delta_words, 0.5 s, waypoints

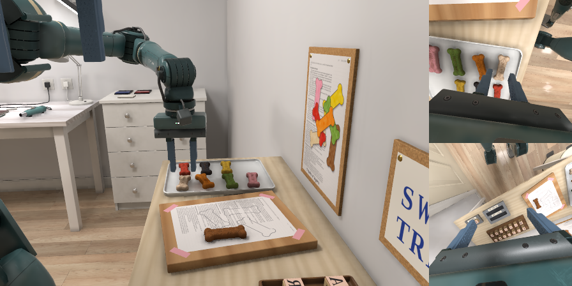R -138 6 288, 0 100 0, 22 0 98, 110. L -77 271 693, 1 100 0, -100 1 3, 35. Base. Camera 322, -1 30 95, 100 2 0

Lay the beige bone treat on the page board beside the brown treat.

R right 0 L left 1 down 31 near 2 tipaway 0
